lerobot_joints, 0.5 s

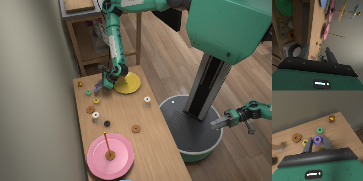R joints 33 68 -77 110 5 -74 -66, 489 -491 66, 50 -53 -69, -71 -70 2, 36. L joints 26 68 -101 130 -69 -44 20, 327 180 124, 74 -56 -37, 30 -21 93, 60. Torso joints 745. Base. Camera 956 170 1051, -48 -37 -79, -62 79 1
{"right_j1.pos": 33.0, "right_j2.pos": 67.6, "right_j3.pos": -77.5, "right_j4.pos": 109.8, "right_j5.pos": 5.2, "right_j6.pos": -74.3, "right_j7.pos": -65.5, "right_grip.pos": 33, "left_j1.pos": 25.9, "left_j2.pos": 68.1, "left_j3.pos": -100.8, "left_j4.pos": 130.3, "left_j5.pos": -69.4, "left_j6.pos": -44.1, "left_j7.pos": 19.6, "left_grip.pos": 54, "t1.pos": 744.5, "forward.pos": 0.0, "left.pos": 0.0, "turn_left.pos": 0.0}

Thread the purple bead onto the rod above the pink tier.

{"right_j1.pos": 39.7, "right_j2.pos": 67.0, "right_j3.pos": -75.8, "right_j4.pos": 117.4, "right_j5.pos": 8.8, "right_j6.pos": -73.7, "right_j7.pos": -80.2, "right_grip.pos": 23, "left_j1.pos": 25.9, "left_j2.pos": 68.1, "left_j3.pos": -100.8, "left_j4.pos": 130.3, "left_j5.pos": -69.3, "left_j6.pos": -44.1, "left_j7.pos": 19.6, "left_grip.pos": 54, "t1.pos": 744.5, "forward.pos": 0.0, "left.pos": 0.0, "turn_left.pos": 0.0}
